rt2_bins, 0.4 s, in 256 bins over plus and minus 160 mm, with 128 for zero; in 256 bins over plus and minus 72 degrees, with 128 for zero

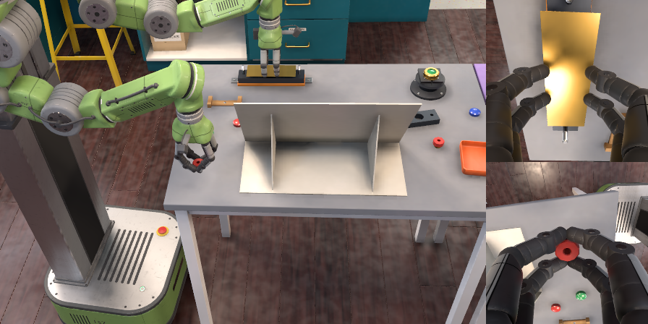R 445 -177 971, 0 0 -100, -100 0 0, 0, tips 19 -7 145, 18 7 145, -18 7 146, -18 -7 146. L 552 303 914, 0 0 -100, 10 -99 0, 38, tips 18 27 146, 18 -27 146, -18 -27 146, -18 29 146. Base. Camera 792 -1110 1961, -17 68 -71, 98 18 -6

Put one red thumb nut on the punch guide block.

0 128 128 128 128 128 128 255 128 128 128 128 128 128 128 128 128 128 128 128 128 128 121 128 128 129 208 128 128 128 128 128 128 128 128 128 128 128 128 128 128 128
